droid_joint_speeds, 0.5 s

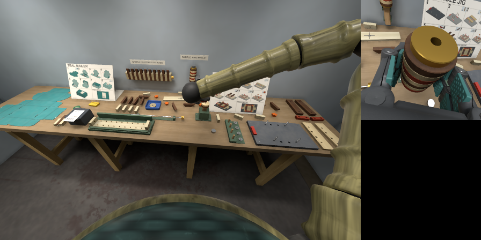R joints 127 30 53 124 -126 -85 -58, 749 -133 262, 76 -37 -53, -43 -90 0, 54. Torso joints 644. Base. Camera 132 0 656, 72 0 -69, 0 -100 0

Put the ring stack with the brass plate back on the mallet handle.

[-0.02, 0.06, -0.06, -0.31, -0.10, 0.21, -0.25, 0.61, 0.001, 0.000, 0.000, 0.000]
